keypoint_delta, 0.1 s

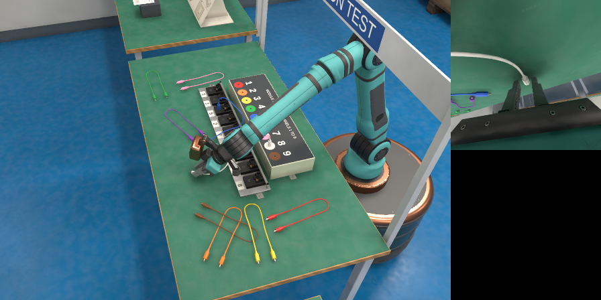R -105 1141 990, -65 75 13, -19 0 -98, 24. Base. Camera 1962, 0 72 69, 100 0 0

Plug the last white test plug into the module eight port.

R501505500499499500499499500 B500500500
